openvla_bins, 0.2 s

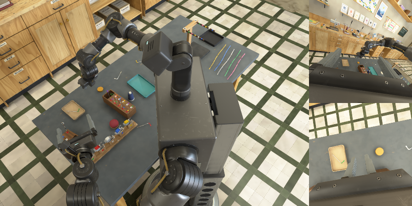R -411 -106 1539, -30 34 89, 64 -63 45, 26. L -303 83 954, -38 -69 62, 90 -44 7, 110. Base. Camera 1292, -4 -60 -80

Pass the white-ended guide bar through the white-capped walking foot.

148 105 138 108 144 163 59 128 128 128 128 128 128 255 128 128 128
